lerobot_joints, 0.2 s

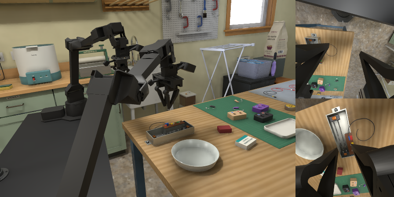R joints 50 41 36 -1 104 42, 408 -69 126, 2 -2 -100, -12 99 -2, 29. L joints 62 21 57 -2 102 59, 279 71 192, 3 1 -100, 5 100 1, 66. Camera 162 -684 382, 26 91 -33, 95 -29 -7
{"right_j1.pos": 49.6, "right_j2.pos": 40.7, "right_j3.pos": 35.6, "right_j4.pos": -1.5, "right_j5.pos": 104.1, "right_j6.pos": 42.1, "right_grip.pos": 44, "left_j1.pos": 62.0, "left_j2.pos": 20.6, "left_j3.pos": 56.8, "left_j4.pos": -1.8, "left_j5.pos": 102.3, "left_j6.pos": 58.8, "left_grip.pos": 100}

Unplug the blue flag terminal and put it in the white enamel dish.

{"right_j1.pos": 50.0, "right_j2.pos": 43.7, "right_j3.pos": 35.9, "right_j4.pos": -1.5, "right_j5.pos": 100.3, "right_j6.pos": 42.1, "right_grip.pos": 44, "left_j1.pos": 62.0, "left_j2.pos": 20.6, "left_j3.pos": 56.8, "left_j4.pos": -1.8, "left_j5.pos": 102.3, "left_j6.pos": 58.8, "left_grip.pos": 100}
